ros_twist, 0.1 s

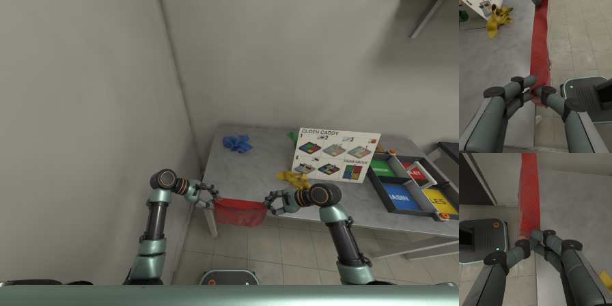R 393 -163 985, 21 56 -81, 98 -11 17, 0, tips 0 -5 146, 12 1 147, -12 2 147. L 419 63 984, 4 -70 -71, -98 11 -17, 0, tips 0 6 146, 12 -7 147, -12 -7 148. Base. Head 0 49. Camera 130 0 1610, 66 0 -75, 0 -100 0

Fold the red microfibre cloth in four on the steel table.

right_twist: {linear: {x: 0.129, y: -0.020, z: -0.024}, angular: {x: -0.03, y: -0.08, z: 0.00}}
right_gripper: {position: 0.000}
right_thumb: {thumb_x: 0.000, thumb_y: 0.000, thumb_z: 0.000}
right_index: {index_x: 0.000, index_y: 0.000, index_z: 0.000}
right_middle: {middle_x: 0.000, middle_y: 0.000, middle_z: 0.000}
left_twist: {linear: {x: 0.134, y: -0.017, z: -0.029}, angular: {x: 0.00, y: -0.06, z: -0.01}}
left_gripper: {position: 0.000}
left_thumb: {thumb_x: 0.000, thumb_y: 0.000, thumb_z: 0.000}
left_index: {index_x: 0.000, index_y: 0.000, index_z: 0.000}
left_middle: {middle_x: 0.000, middle_y: 0.000, middle_z: 0.000}
cmd_vel: {linear: {x: 0.000, y: 0.000}, angular: {z: 0.00}}
head: {pan: 0.00, tilt: 0.00}
